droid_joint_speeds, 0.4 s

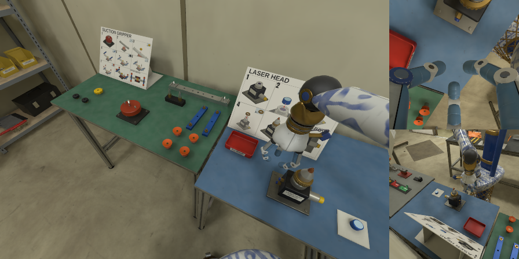R joints 19 29 77 100 -28 75 -134, 384 259 193, -1 0 -100, -95 -30 1, 28, tips 0 -21 146, 19 11 146, -19 11 146. Torso joints 495. Base. Camera -8 209 667, 44 50 -75, 75 -66 0

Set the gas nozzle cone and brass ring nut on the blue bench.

[0.23, -0.06, 0.10, -0.08, 0.05, 0.11, -0.18, 0.62, 0.000, -0.034, 0.000, 0.027, 0.015, 0.000, -0.027, 0.016, -0.001, 0.000, 0.000, 0.000, 0.000]
